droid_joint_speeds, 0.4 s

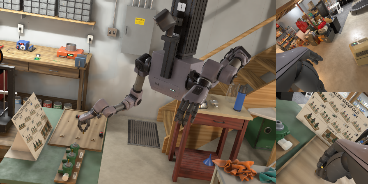R joints -20 16 113 -15 -70 56, 351 -408 100, 0 1 -100, 70 -71 0, 0, tips 16 39 124, 21 54 125, 5 54 126, -12 41 60, -27 38 55. L joints -23 143 74 -26 44 166, 592 425 634, 0 0 -100, -100 0 0, 96, tips 15 12 123, 26 -105 124, 5 -106 125, -16 -106 122, -40 -102 103. Torso joints 792. Base. Camera 1662 929 1148, -76 -54 -36, -62 77 16

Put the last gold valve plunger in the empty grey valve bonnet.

[0.73, -0.55, -0.34, -0.31, -0.21, -0.53, 1.00, 0.000, 0.000, 0.000, 0.000, 0.000, 0.000, 0.000, 0.000, 0.000, 0.000, 0.000, 0.000, 0.000, 0.000, 0.000, 0.00, 0.00, 0.00, 0.00, 0.00, 0.00, 0.00, 0.000, 0.000, 0.000, 0.000, 0.000, 0.000, 0.000, 0.000, 0.000, 0.000, 0.000, 0.000, 0.000, 0.000, 0.000, 0.000, 0.000, 0.000, 0.000]
